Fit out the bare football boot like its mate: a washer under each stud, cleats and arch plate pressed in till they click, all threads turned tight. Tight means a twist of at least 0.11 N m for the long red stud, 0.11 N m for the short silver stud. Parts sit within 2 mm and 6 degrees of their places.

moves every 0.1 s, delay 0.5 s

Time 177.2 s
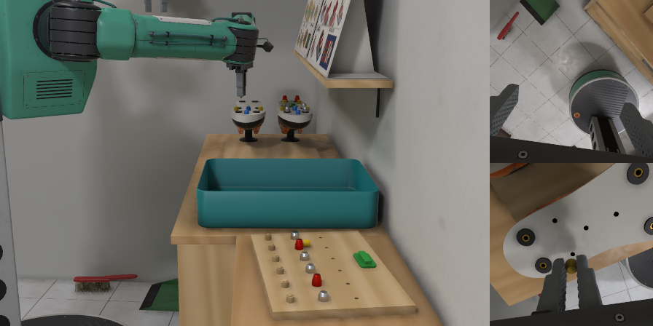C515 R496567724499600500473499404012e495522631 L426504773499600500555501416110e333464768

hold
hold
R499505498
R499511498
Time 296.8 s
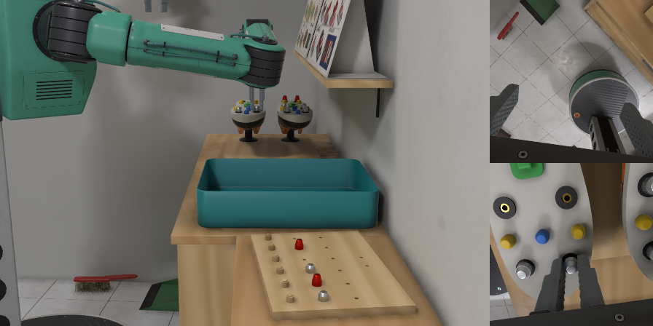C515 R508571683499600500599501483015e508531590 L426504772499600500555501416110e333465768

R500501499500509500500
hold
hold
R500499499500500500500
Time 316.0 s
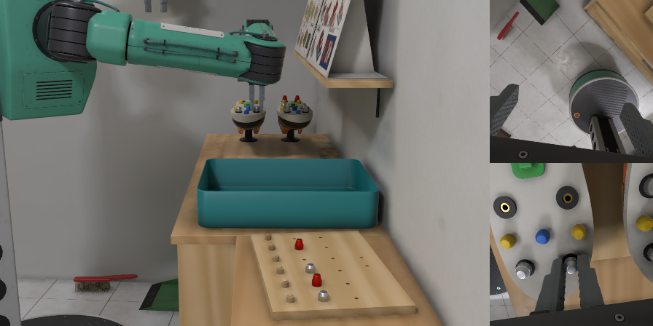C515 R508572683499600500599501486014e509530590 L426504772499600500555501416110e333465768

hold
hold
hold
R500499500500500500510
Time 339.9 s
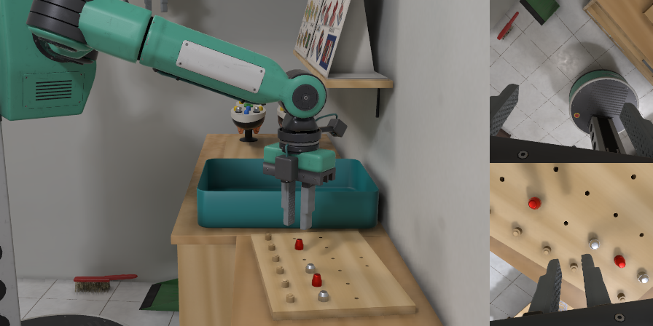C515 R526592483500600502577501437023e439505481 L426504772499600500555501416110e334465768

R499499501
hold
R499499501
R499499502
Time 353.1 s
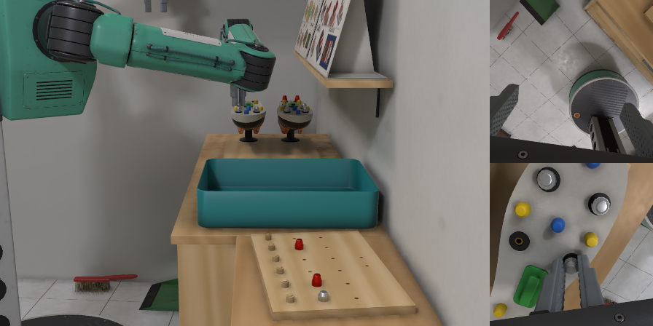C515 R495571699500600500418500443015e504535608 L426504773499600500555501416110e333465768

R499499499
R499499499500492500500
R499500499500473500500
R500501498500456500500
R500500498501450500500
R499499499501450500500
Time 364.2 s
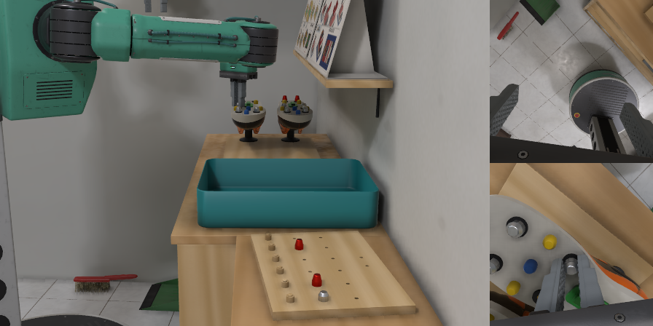C515 R495572699499600500438500578015e506522606 L426504773499600500555501416110e333465768

R500499498500517500500
R500499498500517500500
R500499498500518500500
R500499498500528500500
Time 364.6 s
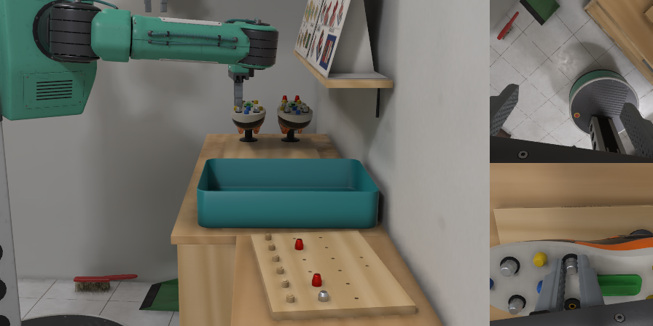C515 R495572699499600500492500600015e506522606 L426504773499600500555501416110e333465768

R500499498500542500500e499506501
R500499498500549500500
R500499498500550500500
R500499498500550500500
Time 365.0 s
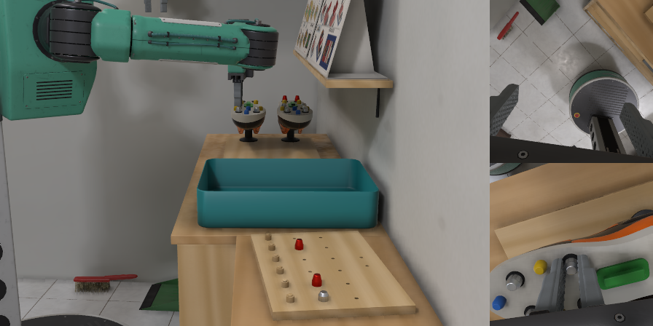C515 R495572699499600500519500598015e506523606 L426504773499600500555501416110e333465768

R500499498500551500500
R500499498500551500500
R500499498500551501500
R500499498500551501500
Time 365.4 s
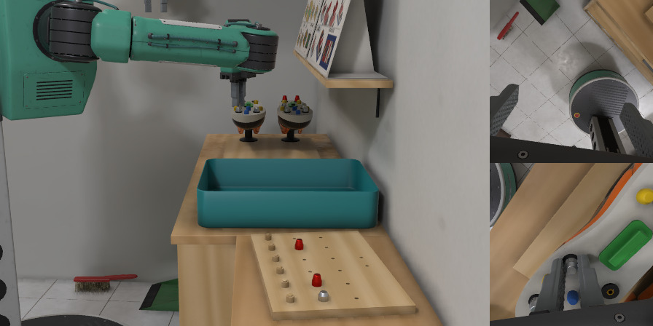C515 R495572700499600501578500563015e506525606 L426504773499600500555501416110e333465768

R499499498500550500500
R499499498500550500500
R499499498500550501500
R499499498500539501500
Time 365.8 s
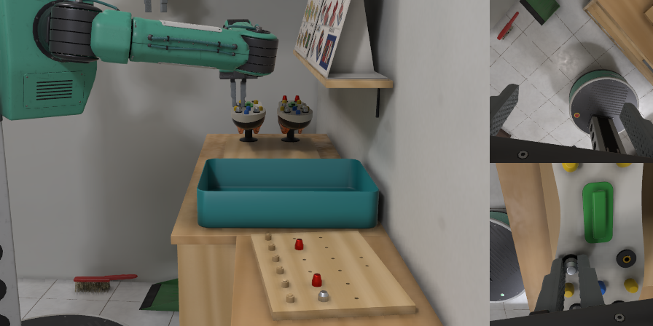C515 R495572700500600501599500489015e506527606 L426504773499600500555501416110e333465768

R499499498500525500500
R499499498500519500500
R499499498500517500500
R499499498500516500500
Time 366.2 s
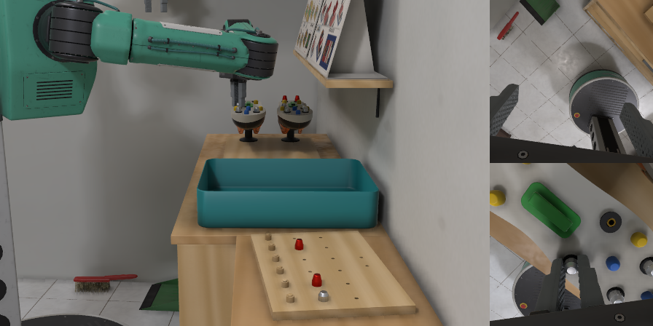C515 R495572700500600501564501423015e505529606 L426504773499600500555501416110e333465768

R499499498500517500500
R499499498500528501500
R499499498500542501500
R499499498500549500500
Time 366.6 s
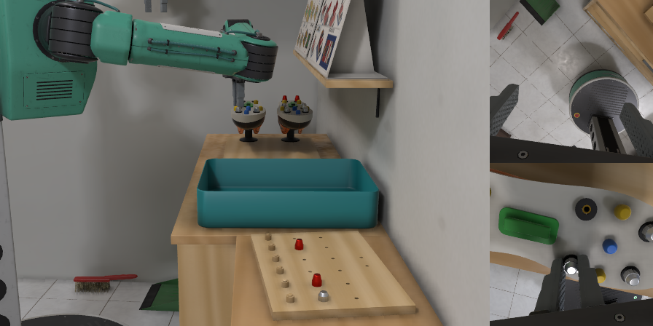C515 R495572699500600501535501406015e505530607 L426504773499600500555501416110e333465768

R499499498500550500500
R499499498500551501500
R499499498500549501500
R499499498500533500500
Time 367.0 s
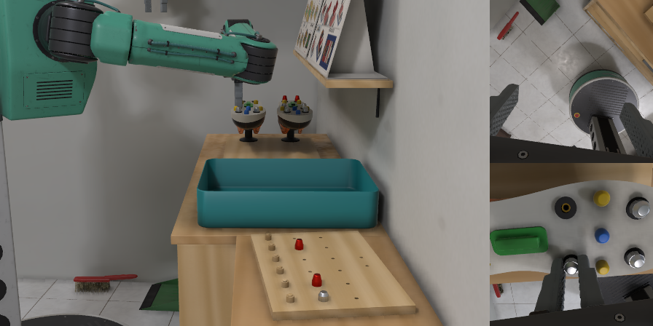C515 R495572699500600501491501400015e505531607 L426504773499600500555501416110e333465768

R499499498500513500500
hold
hold
R499499498500499500510
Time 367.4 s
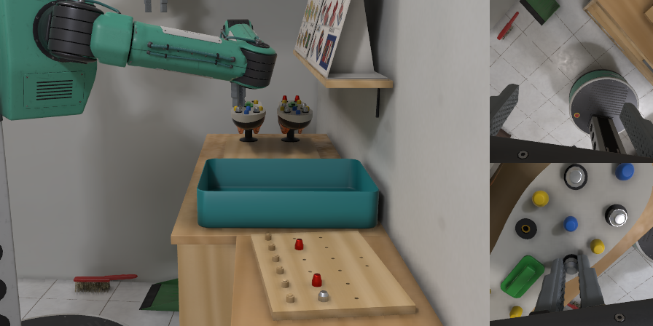C515 R495572699500600500424500435015e504534607 L426504773499600500555501416110e333465768

R499499498500499500508
hold
R500499499
R500499500500492500500
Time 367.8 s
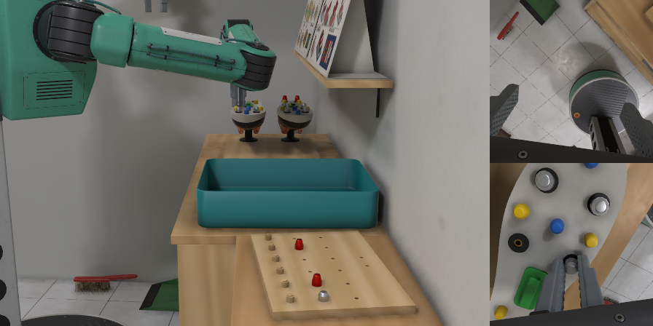C515 R495572699500600500417500444015e504534607 L426504773499600500555501416110e333465768

R500499499500472500500
R500499499500455500500
R500499498500450500500
R499499498500450500500
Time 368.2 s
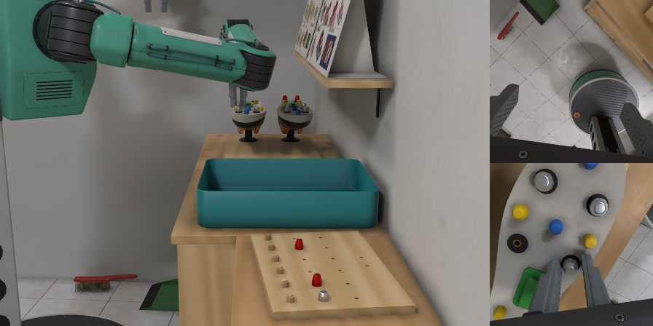C515 R495572699500600500417500444023e504534607 L426504772499600500555501416110e333465768

R499499499500449500500
R500499499500449500500
R500499499501449500500
R500499499501449500500
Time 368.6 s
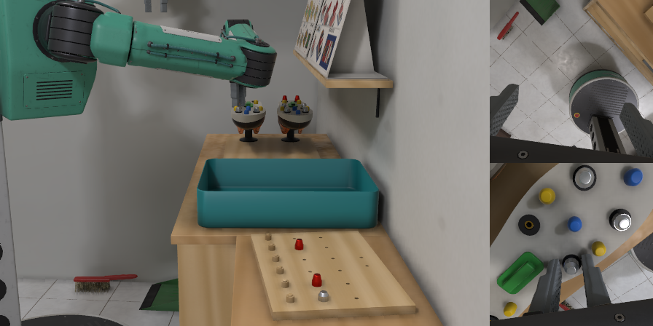C515 R495572699500600500461500408023e504532607 L426504773499600500555501416110e333465768

R500499498500449500500
R500499498500449499500
R499499499500450500500
R499499499500450500500
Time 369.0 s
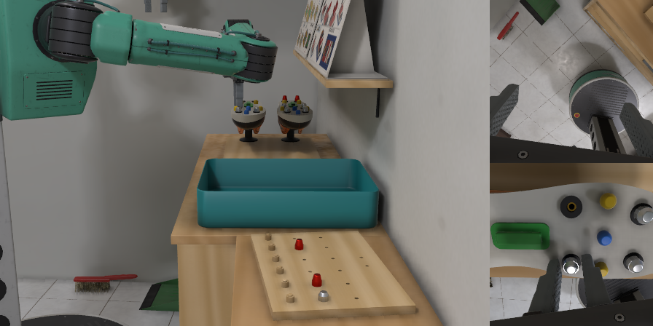C515 R495572699500600500538500407023e505529607 L426504773499600500555501416110e333465768

R500499499501449500500
R500499498501449500500
R500499498500449500500
R499499498500449500500
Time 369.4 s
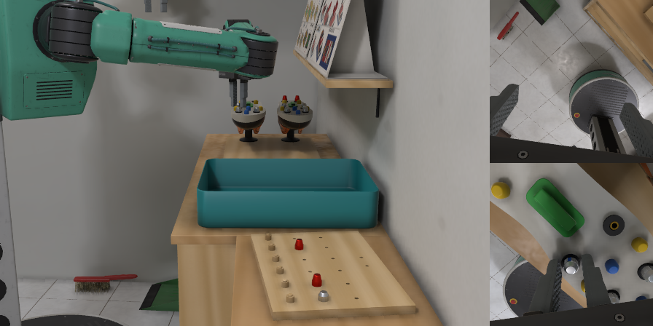C515 R495572699500600500592500461023e505527607 L426504773499600500555501416110e333465768

R499499499500449500500
R500499499500450500500
R500499499500450500500
R500499499500449500500
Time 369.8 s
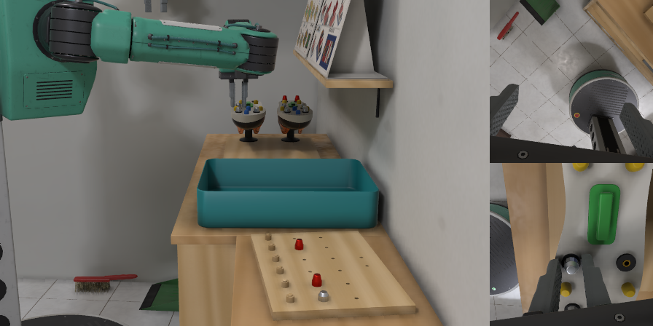C515 R495572699499600500593500537023e506525606 L426504773499600500555501416110e333465768

R500499498500449500500
R499499498501449500500
R499499499501449500500
R500499499500449500500
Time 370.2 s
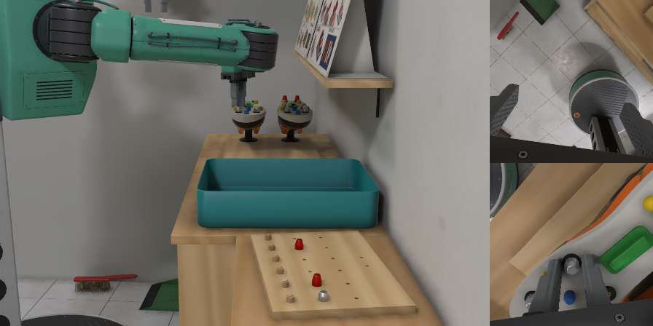C515 R495572699499600500540500592023e506523606 L426504773499600500555501416110e333465768

R500499499500450500500
R500499498500457499500
R500499498500477499500
hold
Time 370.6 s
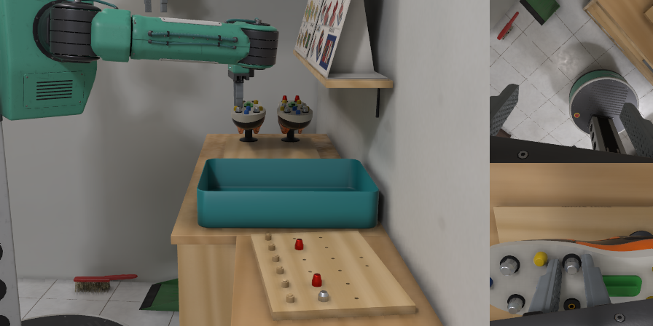C515 R495572699499600500473499596023e506522606 L426504773499600500555501416110e333465768

hold
R499499499500500500477
hold
hold
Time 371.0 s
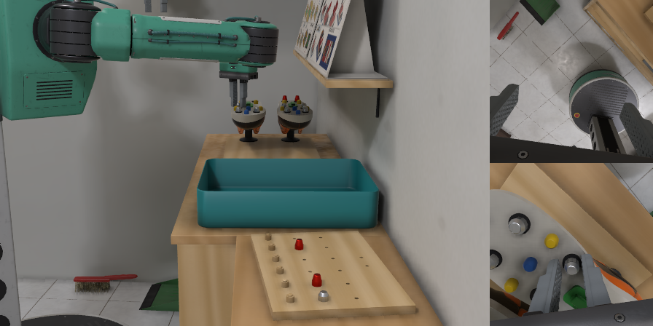C515 R495572699500600500418500557023e506521606 L426504773499600500555501416110e333465768

hold
R500499499500502500500
R500499499500518500500
R500499499500538500500
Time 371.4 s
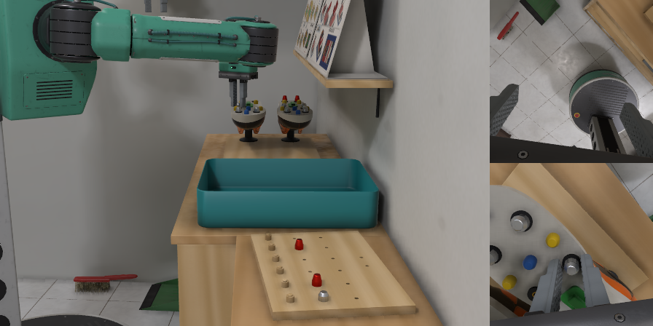C515 R495572699500600500418500557015e506521606 L426504773499600500555501416110e333465768

R500499499501548500500
R500499499501550500500
R500499498500551500500
R500499498500551500500
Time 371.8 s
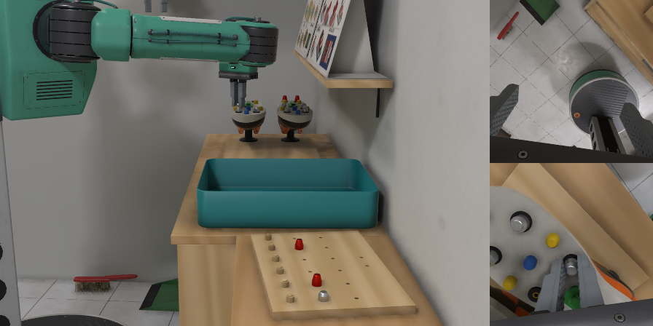C515 R495572699500600500425500566014e506521606 L426504773499600500555501416110e333465768

R500499498500551500500
R500499498500549500500
R500499498501539500500
R500499498500525500500
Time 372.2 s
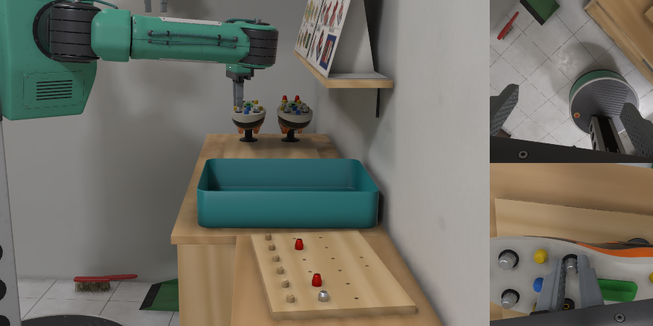C515 R495572699500600500491500600014e506522606 L426504773499600500555501416110e333465768

R500499498500518500500
R500499498500517500500
R500499498500517500500
R500499498500518500500
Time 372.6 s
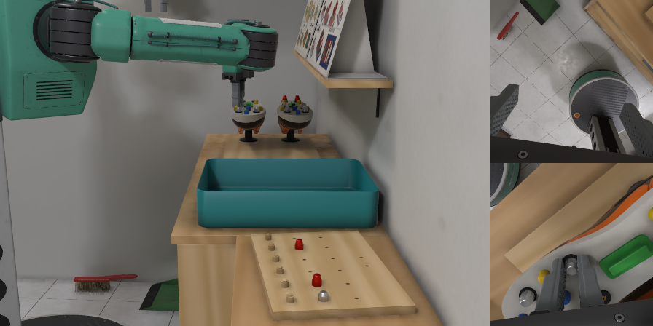C515 R495572700499600500558500582014e506524606 L426504773499600500555501416110e333465768

R500499498500528500500
R500499498500542500500
R500499498500549500500e498509503
R500499498500550500500
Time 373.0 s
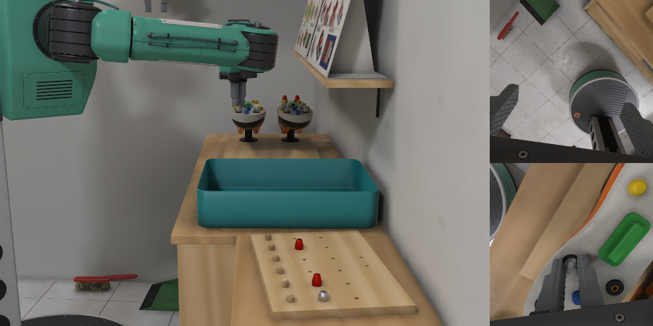C515 R495572700499600500576500565014e506524606 L426504773499600500555501416110e333465768

R500499498500550500500
R500499497500550500500
R499499497500540500500
R499499498500526500500
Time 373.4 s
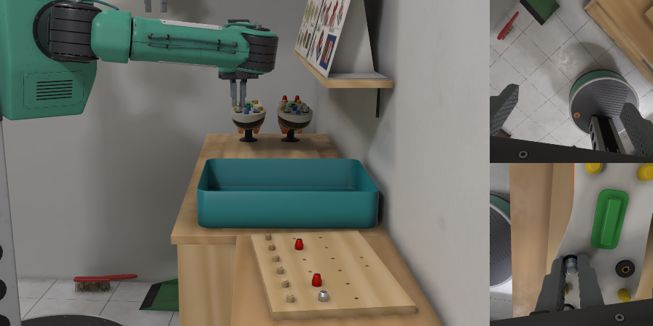C515 R495572700499600501600500510014e506526606 L426504773499600500555501416110e333465768

R499499498500518500500
R499499498500517501500
R499499498500517501500
R499499498500517500500
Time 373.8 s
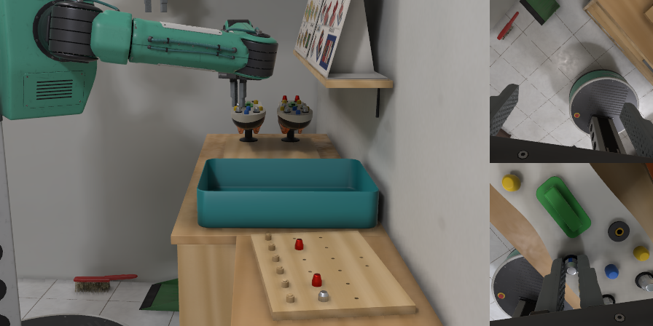C515 R495572700500600501582500443014e505528606 L426504773499600500555501416110e333465768

R499499498500528500500
R499499498500542501500
R499499498500549501500
R499499498500550500500
